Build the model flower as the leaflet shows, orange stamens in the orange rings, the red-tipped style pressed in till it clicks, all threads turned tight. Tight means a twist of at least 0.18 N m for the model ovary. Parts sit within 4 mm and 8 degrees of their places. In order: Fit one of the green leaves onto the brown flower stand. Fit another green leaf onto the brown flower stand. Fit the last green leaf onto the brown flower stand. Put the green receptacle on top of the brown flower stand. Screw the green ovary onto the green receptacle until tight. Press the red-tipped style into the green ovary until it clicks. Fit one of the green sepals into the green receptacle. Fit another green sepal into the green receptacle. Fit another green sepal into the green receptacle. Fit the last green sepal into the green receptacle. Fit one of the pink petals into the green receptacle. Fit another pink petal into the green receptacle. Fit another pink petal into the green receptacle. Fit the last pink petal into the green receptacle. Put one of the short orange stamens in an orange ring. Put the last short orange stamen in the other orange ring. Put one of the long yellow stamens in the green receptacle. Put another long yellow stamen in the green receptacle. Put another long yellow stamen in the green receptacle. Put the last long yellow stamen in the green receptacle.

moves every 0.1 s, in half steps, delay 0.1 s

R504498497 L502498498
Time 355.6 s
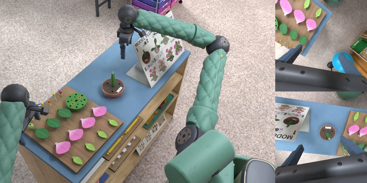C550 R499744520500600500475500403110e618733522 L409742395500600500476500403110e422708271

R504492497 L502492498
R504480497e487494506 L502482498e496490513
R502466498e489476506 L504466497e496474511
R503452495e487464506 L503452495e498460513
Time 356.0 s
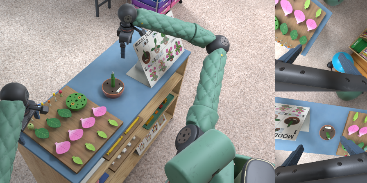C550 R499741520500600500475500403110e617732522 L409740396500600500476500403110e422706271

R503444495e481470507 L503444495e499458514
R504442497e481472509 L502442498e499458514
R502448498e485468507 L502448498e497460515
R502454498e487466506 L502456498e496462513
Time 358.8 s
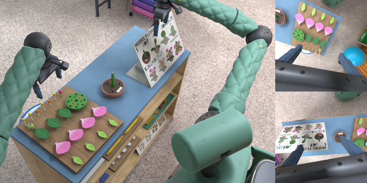C550 R541717533500600500455500411110e657706509 L426715430500600500455500410110e413680306

hold
hold
hold
hold
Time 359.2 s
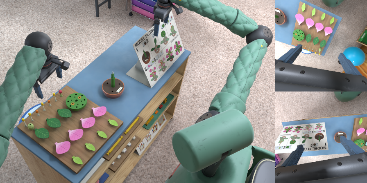C550 R541717533500600500455500411110e657706509 L426715430500600500456500410110e413680305

B500500498
B500500489
B500500475
B500500461
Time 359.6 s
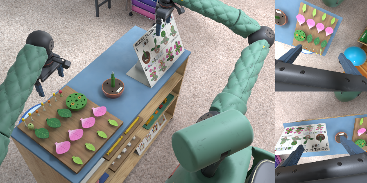C550 R545717533500600500453500412110e660705508 L428715434500600500453500412110e413680308

B500499448
B500499439
B500499432
B500499430
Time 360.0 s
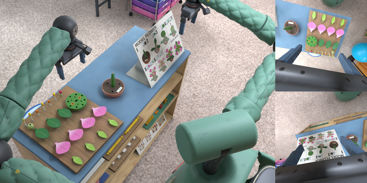C550 R580717537500600500439500421110e685705494 L448715458500600500439500420110e411680333

B500499430
B500499434
B500500444
B500500457
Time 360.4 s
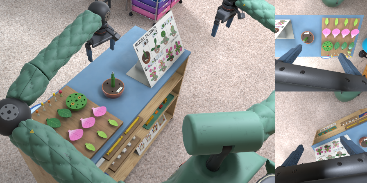C550 R620717533500600500425500434110e716705470 L475715482500600499425500434110e415680368

B500499470
B500499487
hold
hold
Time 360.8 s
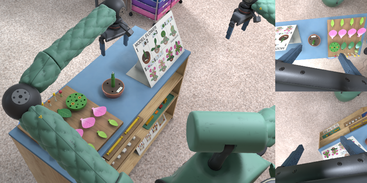C550 R634717530500600500420500440110e728706457 L486715489500600500420500439110e419680382

hold
hold
R503498495 L501478496 B500500500
L499458496
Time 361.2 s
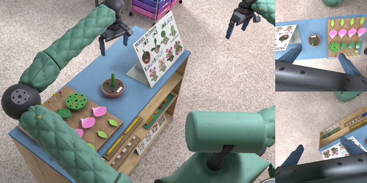C550 R635717530500600500420500440110e728706457 L486715489500600500420500440110e419680383

L490434492500502500500
L477420486500506500500
L448416469500518498500e501466473
L419430456498532498460e489460449
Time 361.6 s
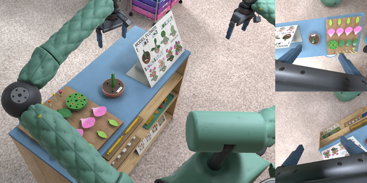C550 R635717530500600500420500440110e728705457 L483700487500600499418500443110e420676381

L401466445498548498460e475480441
L396506444496560499460e465504441
L403550448494568499500e455538455
L415576456494574501500e452562470
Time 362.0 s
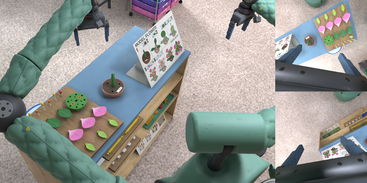C550 R635716529500600500420500440110e728706457 L461696476501600497402500478108e414671366

L420594460494578501460e459550465
L425592459494578501460e467536461
L427588454494578503460e465548464
L425590455494578503462e464564468
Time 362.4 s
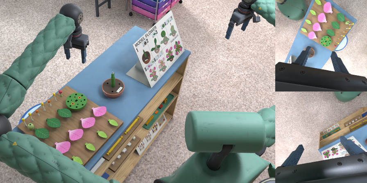C550 R634717530500600500420500440110e728706457 L444717468497600493407500536051e404681355

L422592459494576503500e466568468
L420594462495578505500e467564463
L422592461497576507500e470560459
L424592461497576507500e473558454
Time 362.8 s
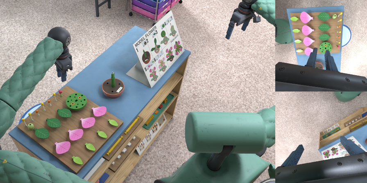C550 R634717530500600500420500440110e728706457 L427738459490599493442500582024e395694344

L424592461497578507500e475560450
L424590463499578506500e479556449
L422592461501578506500e481554440
L420594462501576506500
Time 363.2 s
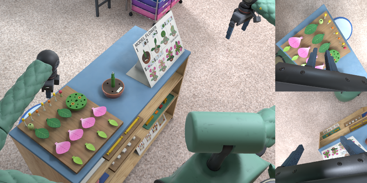C550 R635717529500600500420500440110e728705456 L410758451483599499497500600024e389706331

L422592463501572506500
L424596463501566506500
L430596464503552504500e493546450
L439596468502536502500e495544462
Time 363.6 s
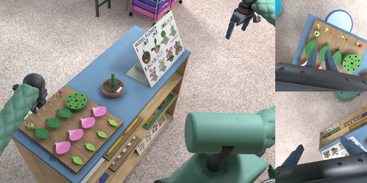C550 R634717529500600500420500440110e728706457 L394779444482598509546500589024e386718315

L460590479502520502500e496550480
L484576491502510502500e498544498
L495562495
L500544498500500500500
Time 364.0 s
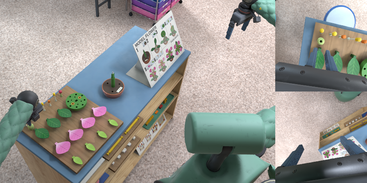C550 R634717530500600500420500440110e728706457 L386798441483598513559500581024e385727308

L502528498
L500516498
L499508496
hold
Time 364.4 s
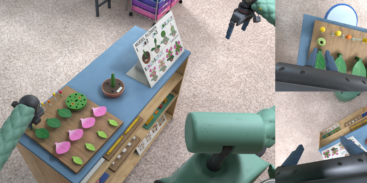C550 R634717530500600500420500440110e728706457 L386804441482598512558500581024e385730309

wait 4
L499496496
hold
L499496496
hold
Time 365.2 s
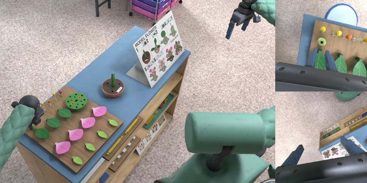C550 R635717530500600500420500440110e728706457 L386804440482598512558500581024e385731309

hold
L502508498
L504518497
L502522498
L500522498
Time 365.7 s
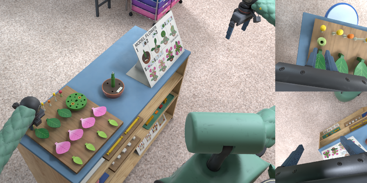C550 R635717530500600500420500440110e728706457 L387807440483598512558500581024e385732309

L499526496
L499528496
L499522496
L500512498
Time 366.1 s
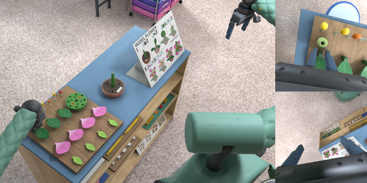C550 R634717530500600500420500440110e728706457 L387813440483598512558500581024e385734309

L500504498
L500500498500500502476
hold
hold
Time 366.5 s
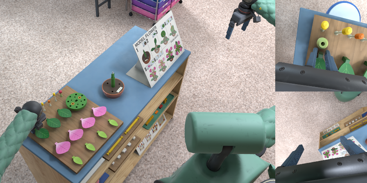C550 R635717530500600500420500440110e728706457 L387815440482598512558501581022e385735310

hold
hold
L500492498
L500484498
L500476498
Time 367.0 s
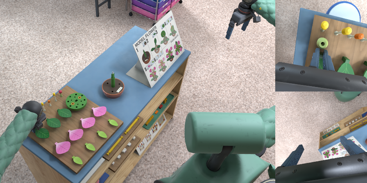C550 R634717530500600500420500440110e728706457 L387814440482598512558501581012e385735310

L499470496e499486506
L499456496
L502440498
L504418501500496498500
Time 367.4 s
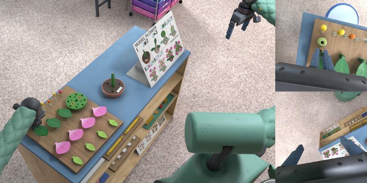C550 R635717530500600500420500440110e728706457 L387806440482597513558500581012e385732309

L511404506500490498500e501464516
L531398527500472500500
L553412543500454500500
L565434557500438498500
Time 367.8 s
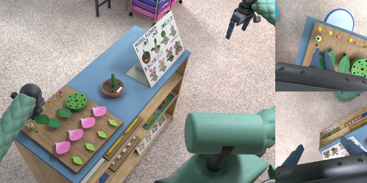C550 R635716529500600500420500440110e728706457 L392786444480598510545500589012e385724312

L568456561500428498500e512478612
L570472559500426498500e516482611
L569470555500424500500e522480612
Re492510514 L566470553500424500500e523488608
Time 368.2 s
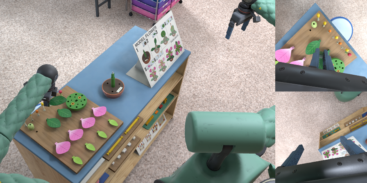C550 R634717530500600500420500440110e728706457 L406778458479598499493500600012e388719332

L566470553502426498500e526492601
L569472555502424498500e530492600
L567472555502426500500e536488599
L569472557502426500500
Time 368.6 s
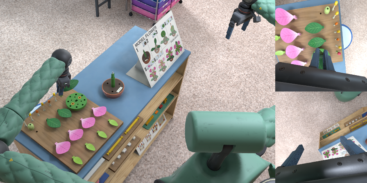C550 R635717529500600500420500440110e728705456 L421772470484598488441500581012e393716352

L569470557502424498500
L571472556502424498500
L569472555502426500500e544490584
L569472557502424500500e545490579
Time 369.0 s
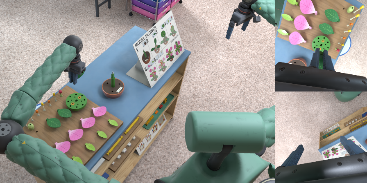C550 R635717530500600500420500440110e728706457 L436766483493598482407500536012e401714370

L571470558502422500500e546494577
L570472559502424500500e548496575
L568472559502426500500e549492570
L572474562502424500500e551494568
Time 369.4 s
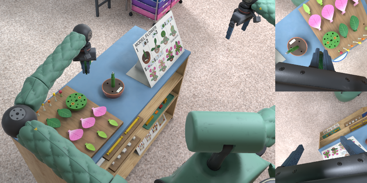C550 R635717530500600500420500440110e728706457 L452760497503598481402500479012e409710384

L570482561502426502500e550498564
L573504564504426501500e550508564
L575532566504430499500e553520568
L561568554502444500500e546540561
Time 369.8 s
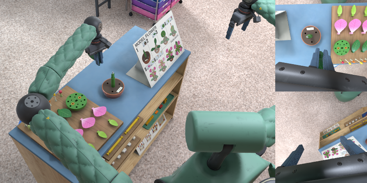C550 R635717529500600500420500440110e728706457 L468760511512598487428499430012e419709396

L541596537502462500500e530556543
L519614517502480500500e518566531
L505612503e512566522
L499598496e509562515
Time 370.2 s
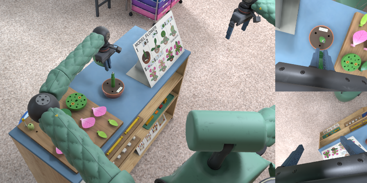C550 R634717530500600500420500440110e728705457 L475781519515598490447500415012e424718404

L501578496e511552514
L499558496e513536516
L499540496
L500526498
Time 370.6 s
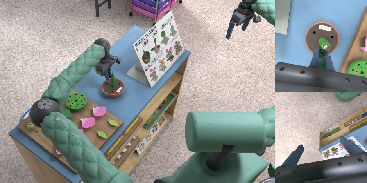C550 R635717529500600500420500440110e728706457 L475798519515598491447500415012e424727405

L499516496
L499506496
L499500496
hold
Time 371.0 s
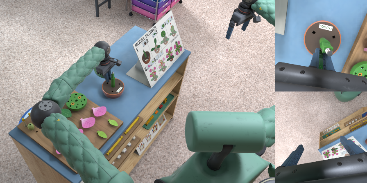C550 R635717530500600500420500440110e728706457 L476801519515598491447500415012e424730405

hold
L498504498
L496510499500498500500
L496512499
L498510498
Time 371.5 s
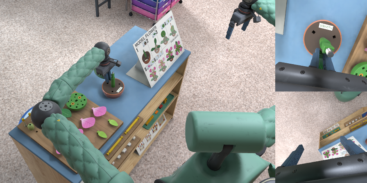C550 R635717530500600500420500440110e728706457 L475803519515598491447500415012e424731405

L500510498
L502512498
L500514498
L499510496
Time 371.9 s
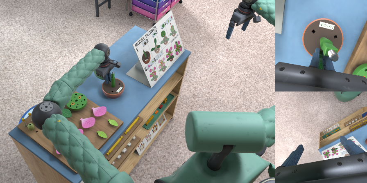C550 R635717529500600500420500440110e728706457 L475806519515598491447500415012e424733405

L499504496
hold
L500498498
hold
hold
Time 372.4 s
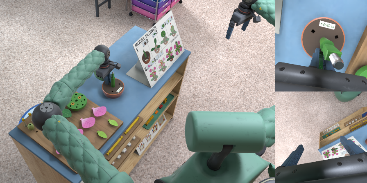C550 R635717529500600500420500440110e728706457 L475808519515598491447500415012e424734405

L500498498500500500510
L500498498500500500507
hold
hold
L499494496
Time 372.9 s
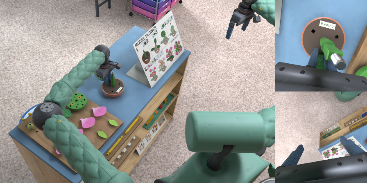C550 R635717530500600500420500440110e728706457 L475808519515598490447500415019e424734406

L499488496
L499480496
L499464496
L500448498e510480508
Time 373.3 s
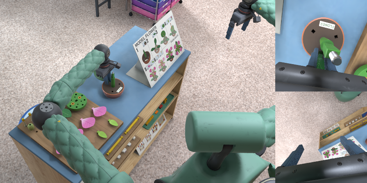C550 R635717530500600500420500440110e728706457 L475806519515598491447500415019e424733405

L502424498e512466512
Re493510516 L502406498500500500505e512458508
L499388496e512454508
L497374494500502500500e514444508
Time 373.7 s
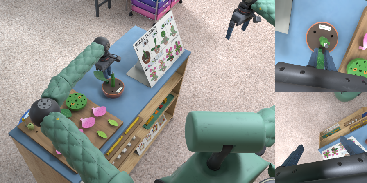C550 R635717530500600500420500440110e728706457 L475792519515598491447500415020e424725405

L487376486500514500500e511448504
L473384474500530500500e503454495
L456408457500550498500e491468483
L441440446500566498500e484482480
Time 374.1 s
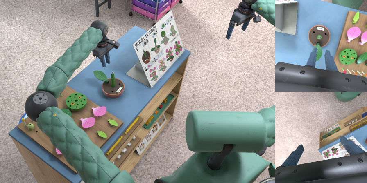C550 R635717530500600500420500440110e728706457 L472765516513599489438500422024e423712401

L435468443498572500500
L435488443498576500500
L442510448498574500500
L440524448498576500500e477516476
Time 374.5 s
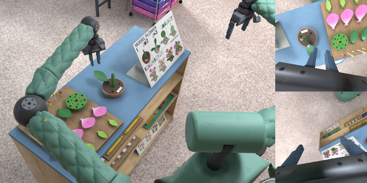C550 R634717529500600500420500440110e728706457 L459757505507598484407500463024e416709393

L440530448498576500500e477514474
L442530449498574500500e477516472
L442530449498576500500
L442530451498576500500
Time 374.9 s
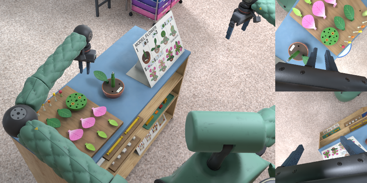C550 R635717530500600500420500440110e728706457 L446764494496598481402500519024e409711383

L442532451500576500500e472520458
L443532453500574500500e474512456
L440530452500576502500
L442530451500576502500
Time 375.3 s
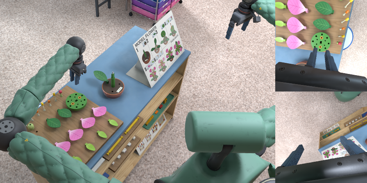C550 R634717530500600500420500440110e728706457 L433771485487598486428500569024e401714371

L442530451498576502500
L445530455498574502500e476516443
L445532455500576500500e477514439
Re493512516 L445530455500574500500
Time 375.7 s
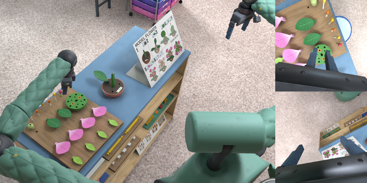C550 R634717529500600500420500440110e728706457 L421779475480598495477500597024e394718356

L443532453500574502500
L440534450500574502500
L439548446500566500500
L440558448500554500500
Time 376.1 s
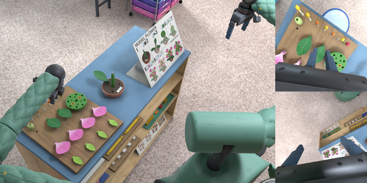C550 R635717529500600500420500440110e728706457 L408786465480598507533500595024e389722338

L454566460500534500500
L473562476502516500500
L487554486e499520496
L495540493
